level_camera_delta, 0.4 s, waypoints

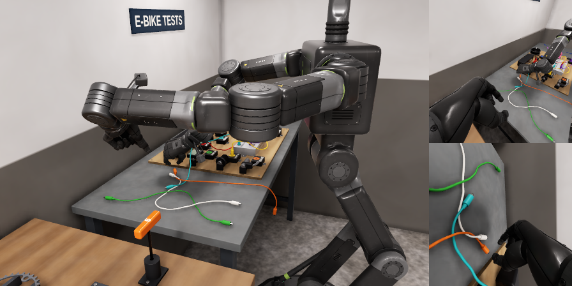R -179 547 1236, -13 78 61, -98 0 -21, 11, tips 15 29 124, 15 65 125, 6 43 74, -10 40 66, -22 39 60. L -196 307 807, 45 82 36, 63 0 -78, 10, tips 15 -29 124, 15 -65 126, 6 -44 74, -10 -40 65, -22 -39 59. Base. Camera 1421, -1 35 94, 100 2 0

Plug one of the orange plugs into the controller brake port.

R505543501516503507499t500500500i500500500m500500500r500500500l500500500 L499501500500500500499t500500500i501500500m500500500r500500500l500500500 B500500500
